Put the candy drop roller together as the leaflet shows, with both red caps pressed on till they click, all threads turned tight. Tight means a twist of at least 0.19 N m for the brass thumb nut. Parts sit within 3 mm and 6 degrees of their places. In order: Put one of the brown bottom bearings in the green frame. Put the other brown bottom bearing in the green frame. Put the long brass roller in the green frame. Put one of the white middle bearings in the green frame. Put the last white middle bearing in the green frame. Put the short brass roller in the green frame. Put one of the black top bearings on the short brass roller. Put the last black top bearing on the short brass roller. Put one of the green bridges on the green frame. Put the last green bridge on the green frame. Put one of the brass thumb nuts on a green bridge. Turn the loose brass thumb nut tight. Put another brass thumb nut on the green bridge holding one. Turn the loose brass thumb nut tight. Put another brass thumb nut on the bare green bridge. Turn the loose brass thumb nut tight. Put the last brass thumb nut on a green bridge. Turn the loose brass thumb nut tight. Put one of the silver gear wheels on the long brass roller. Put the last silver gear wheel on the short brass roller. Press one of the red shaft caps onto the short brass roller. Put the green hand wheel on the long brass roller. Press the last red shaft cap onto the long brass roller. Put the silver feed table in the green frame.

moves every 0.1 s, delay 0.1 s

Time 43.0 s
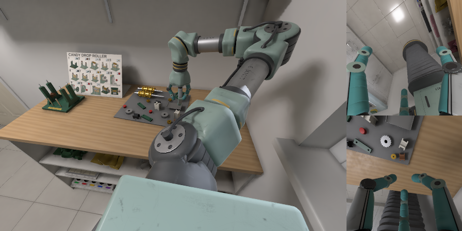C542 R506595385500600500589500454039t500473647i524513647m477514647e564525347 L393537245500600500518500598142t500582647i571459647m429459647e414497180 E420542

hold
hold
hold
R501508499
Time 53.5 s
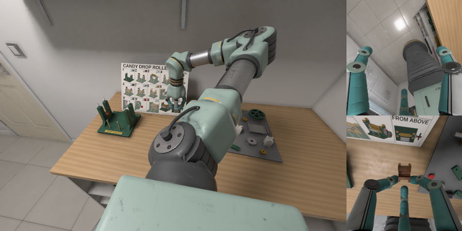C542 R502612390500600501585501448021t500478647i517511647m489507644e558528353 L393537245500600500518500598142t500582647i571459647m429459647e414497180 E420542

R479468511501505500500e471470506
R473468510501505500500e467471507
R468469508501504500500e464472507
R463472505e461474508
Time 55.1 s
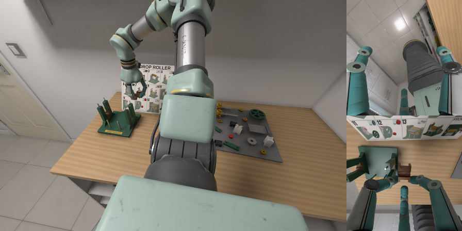C542 R452593388500600504578503438021t500478647i517511647m489507644e510502359 L394537245500600500518500598142t500582647i571459647m429459647e415497180 E420542

R475508483
R480507486
R485506488
R490504491501500500500
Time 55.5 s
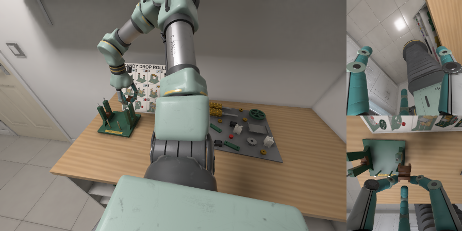C542 R443596383499600504578503438021t500478647i517511647m489507644e501502359 L394537245500600500518500598142t500582647i571459647m429459647e415497180 E420542

R494501494
hold
R500498498
hold
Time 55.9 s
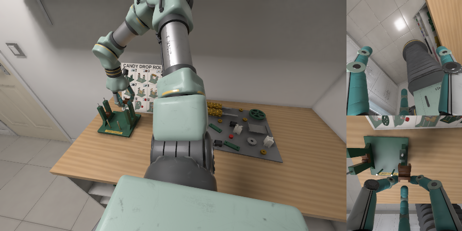C542 R440598381500600505578503438021t500478647i517511647m489507644e498502358 L394537245500600500518500598142t500582647i571459647m429459647e415497180 E420542

hold
R499504503497501502500
R496510506494501503500
R496517506494501503500
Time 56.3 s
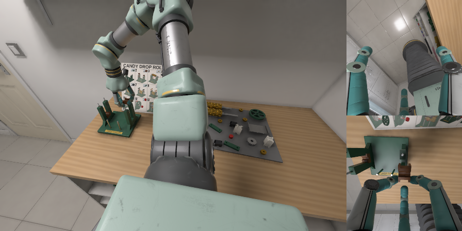C542 R440598381499600504578503438021t500478647i517511647m489507644e498502359 L394537245500600500518500598142t500582647i571459647m429459647e415497180 E420542

R498520503
R500515500
hold
hold
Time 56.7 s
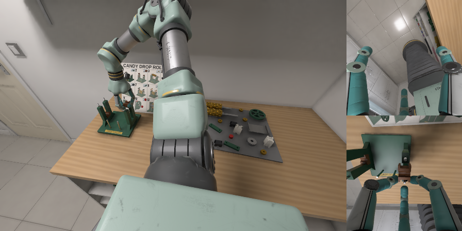C542 R439604382497600499577502437021t500478647i517511647m489507644e498509362 L394537245500600500518500598142t500582647i571459647m429459647e415497180 E420542

hold
hold
hold
hold
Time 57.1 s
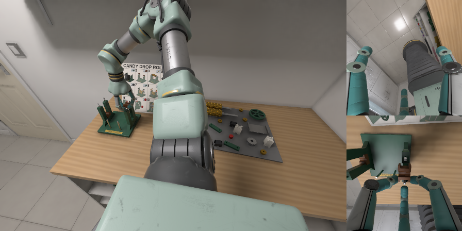C542 R439605382497600499577502437021t500478647i517511647m489507644e498509363 L394537245500600500518500598142t500582647i571459647m429459647e415497180 E420542

R502499499500500499500
R502498499501500498500
R502498499
hold
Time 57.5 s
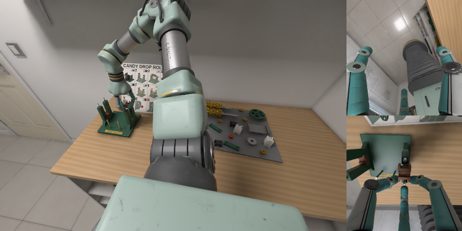C542 R439605382498600499577501437021t500478647i517511647m489507644e498509363 L394537245500600500518500598142t500582647i571459647m429459647e415497180 E420542

hold
hold
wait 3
R501501498
R502504498
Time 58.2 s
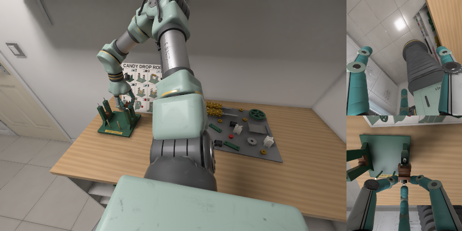C542 R439605383499600500577501437021t500478647i517511647m489507644e497508362 L394537245500600500518500598142t500582647i571459647m429459647e415497180 E420542

R502507499
R502508499
hold
hold
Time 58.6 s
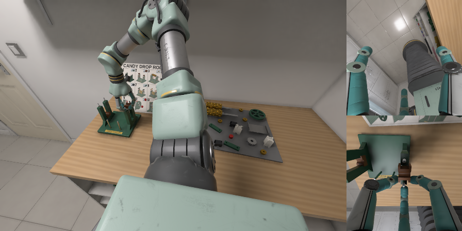C542 R439607383499600500577501437021t500479647i517511647m489507644e497509363 L394537245500600500518500598142t500582647i571459647m429459647e415497180 E420542

hold
hold
hold
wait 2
R501499499i498495499m499500501
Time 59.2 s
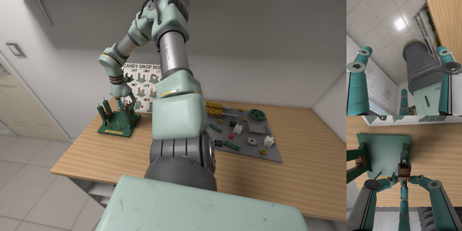C542 R439608383499600500577501437021t500478647i517511647m489507644e496510363 L394537245500600500518500598142t500582647i571459647m429459647e415497180 E420542

Rt500504499
hold
R501500499t500503499m499501500
R501502499
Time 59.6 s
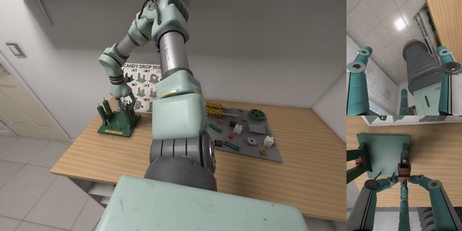C542 R439608383499600500577501437022t500478647i518511647m488507645e496510363 L394537245500600500518500598142t500582647i571459647m429459647e415497180 E420542

R502506499m499501501
R502512499i497496498m498501501
R503520499
R503528500m496501503
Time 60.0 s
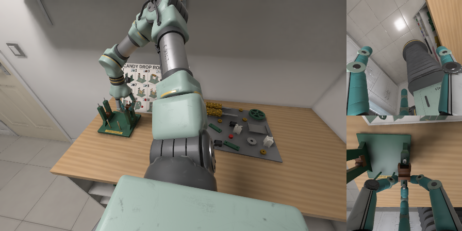C542 R439609383498600500577501437021t500478647i518511647m490507642e496511364 L394537245500600500518500598142t500582647i571459647m429459647e415497181 E420542

R503535502i496497498m496501504
R504541504m494502507
R505546507
R506548509
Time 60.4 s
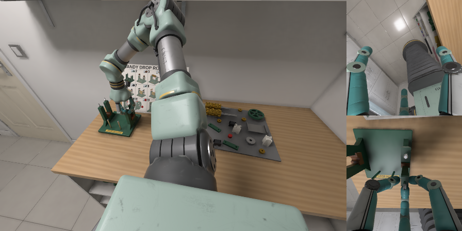C541 R437613383497600500577502437011t500481646i516509646m499503629e493514368 L393537246500600501518499598142t500582647i571459647m429459647e414498184 E420542

R507547512500500499500
R500502508499500500500m483507524
hold
hold
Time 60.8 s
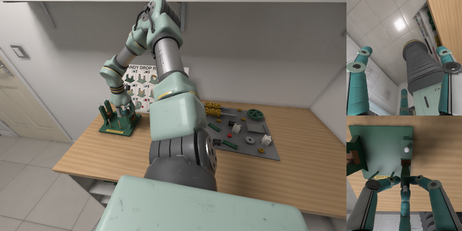C541 R437615383498600502577503436011t500482646i516510646m503501621e491515370 L393537247500600501517499598142t500582647i571459647m429459647e414498187 E420542

Rm483506520
hold
Rm487503515
Ri498497499
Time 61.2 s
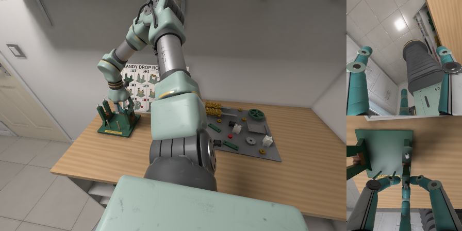C542 R436612381497600500577503436013t500482646i517511646m500505632e492512366 L393537246500600500518500598142t500582647i571459647m429459647e414497183 E420542

Ri499498500m485505514
Rm483506515
Rt500499501m480506517
Ri498497500m477507518
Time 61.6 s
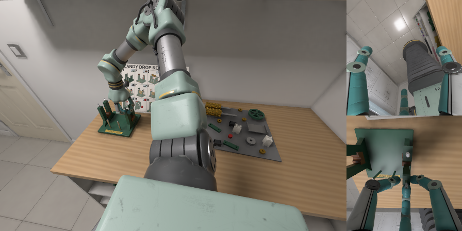C542 R436612381497600500577502436014t500482646i518511647m501505632e493512366 L393537246500600501518499598142t500582647i571459647m429459647e414497183 E420542

Rm475508519
R502513504t500492500i505501499m460516518
R502511504t500492500i507501499m453519519
R502508504m449520518
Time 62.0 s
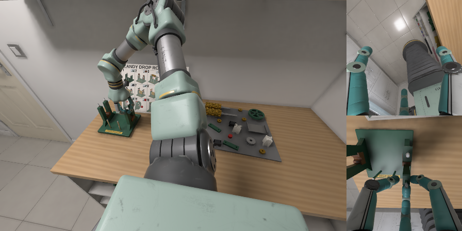C542 R436611382497600501577503437018t500477647i520512647m500505633e493512366 L393537246500600501518499598142t500582647i571459647m429459647e414497183 E420542

R502505501i504502499m447520516
R501499499i501502500m445521514
R501492497m444521512
R500482498m482506502
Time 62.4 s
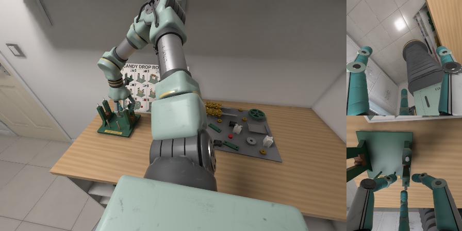C542 R437611381498600499577502437051t500473647i524514646m460520650e494512364 L393537246500600500518500598142t500582647i571459647m429459647e414497181 E420542

R501469497m519492498
R503470496m529489498
R503479497m522492497
hold
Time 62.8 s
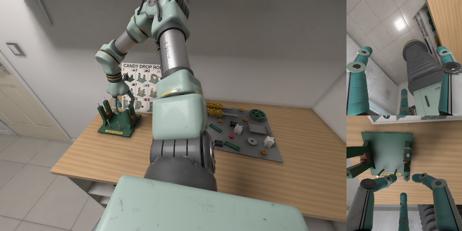C542 R438604381497600500577502437045t500473647i524514647m469517648e497508362 L394537245500600500517500598142t500582647i571459647m429459647e415497180 E420542

hold
hold
hold
hold
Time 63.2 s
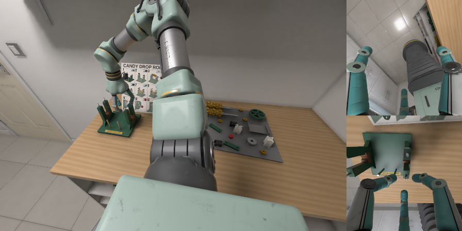C542 R437603381498600500577502437040t500473647i524514647m476514647e497507361 L394537245500600500518500598142t500582647i571459647m429459647e415497180 E420542

hold
hold
R502498498
R501498498
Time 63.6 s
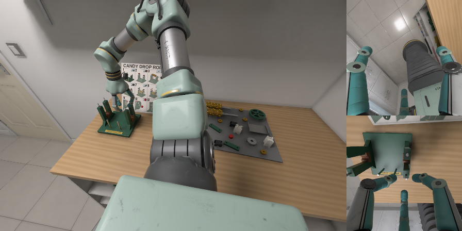C542 R437602381498600500577502437040t500473647i524514647m476514647e497507362 L394537245500600500518500598142t500582647i571459647m429459647e415497180 E420542

hold
hold
hold
R504487498
R509477500t500495500i503502500m497502500
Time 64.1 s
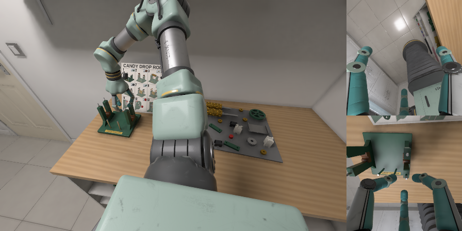C542 R437602381498600500577502437040t500473647i524514647m476514647e497507361 L394537245500600500518500598142t500582647i571459647m429459647e415497180 E420542

R526473503t500487500i511506500m489506500
R544479506500501500500t500479500i517510500m482510500
R559491509t500475500i522513500m478513500
R566502511500501499500t500474500i524514500m476514500
